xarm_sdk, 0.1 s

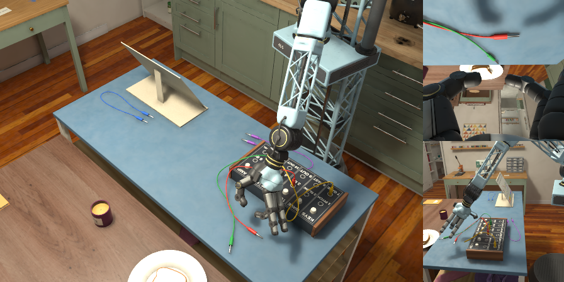R 746 509 113, 54 12 -83, -18 98 3, 40, tips 0 -33 158, 30 124 157, 0 31 160, -30 125 157. Base. Camera 1332 1197 1325, -38 -60 -70, -84 54 0
arm.set_servo_cartesian([746.3, 509.0, 113.3, 177.9, 33.5, -171.1])
arm.set_gripper_position(225)
arm.move_thumb(0.0, -33.2, 157.7)
arm.move_index(30.3, 124.4, 157.3)
arm.move_middle(0.0, 30.5, 160.0)
arm.move_ring(-30.3, 124.7, 157.0)
base.move(0.0, 0.0, 0.0)

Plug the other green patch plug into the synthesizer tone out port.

arm.set_servo_cartesian([772.4, 505.0, 100.8, 176.7, 31.7, -163.2])
arm.set_gripper_position(228)
arm.move_thumb(0.0, -32.9, 157.4)
arm.move_index(30.3, 124.7, 157.1)
arm.move_middle(0.0, 31.0, 159.8)
arm.move_ring(-30.3, 124.2, 156.9)
base.move(-0.1, 0.0, 0.0)
